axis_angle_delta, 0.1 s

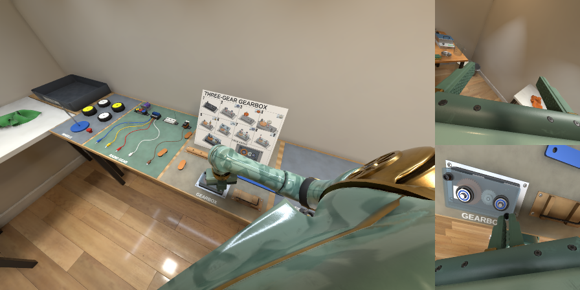R 331 -194 60, -1 1 -100, -47 -88 -1, 7. L 222 634 609, 32 95 -7, 91 -28 29, 110. Base. Head -31 48. Camera 106 -41 640, 57 -34 -75, -52 -85 0

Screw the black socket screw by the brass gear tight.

right position: 0.1 0.2 0.0; rotation: -0.02 0.01 -1.00 21.5; gripper: 0.0
left position: 0.0 0.0 0.0
base: 0.0 0.0 0.0
head: 0.1 0.0
